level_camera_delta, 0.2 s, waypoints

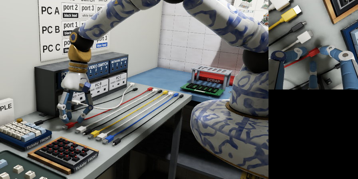R -180 350 799, -9 98 -17, -100 -9 1, 35, tips 0 -25 146, 22 13 146, -22 13 147. Base. Camera 383, 2 29 96, 100 -6 0

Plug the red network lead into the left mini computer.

R495508499500507500499t500500500m500500500 B500500500
